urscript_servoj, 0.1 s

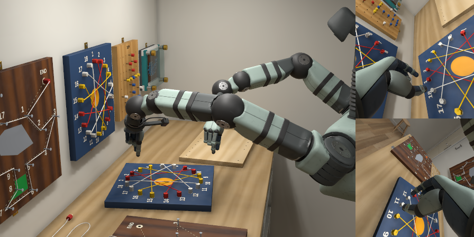R joints 130 0 54 76 4 -50 -71, 463 131 970, -1 4 -100, -20 98 4, 16, tips 12 20 105, 13 59 106, 5 37 62, -8 34 56. L joints 126 30 32 53 18 -51 -71, 666 285 970, 4 -4 -100, -76 65 -5, 15, tips 12 -20 105, 12 -59 106, 6 -36 62, -8 -34 56. Torso joints 602. Base. Camera -256 1394 1482, 54 -79 -27, -83 -56 -1
servoj([2.2682, 0.0049, 0.9400, 1.3311, 0.0773, -0.8774, -1.2317]) # right
rq_move(206) # right
set_thumb([0.012, 0.020, 0.105]) # right
set_index([0.013, 0.059, 0.106]) # right
set_middle([0.005, 0.037, 0.062]) # right
set_ring([-0.008, 0.034, 0.056]) # right
servoj([2.2011, 0.5161, 0.5604, 0.9189, 0.3175, -0.8869, -1.2328]) # left
rq_move(208) # left
set_thumb([0.012, -0.020, 0.105]) # left
set_index([0.012, -0.059, 0.106]) # left
set_middle([0.006, -0.036, 0.062]) # left
set_ring([-0.008, -0.034, 0.056]) # left
set_torso([0.602])
set_base([0.000, 0.000, 0.0000])

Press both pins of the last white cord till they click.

servoj([2.3541, 0.1669, 0.9813, 1.5982, 0.1944, -0.7001, -1.1566]) # right
rq_move(156) # right
set_thumb([0.012, 0.008, 0.105]) # right
set_index([0.013, 0.071, 0.106]) # right
set_ring([-0.008, 0.034, 0.055]) # right
servoj([2.3380, 0.5915, 0.5571, 1.1740, 0.3861, -0.7420, -1.1960]) # left
rq_move(158) # left
set_thumb([0.012, -0.008, 0.105]) # left
set_index([0.013, -0.071, 0.106]) # left
set_middle([0.006, -0.036, 0.061]) # left
set_ring([-0.008, -0.034, 0.055]) # left
set_torso([0.600])
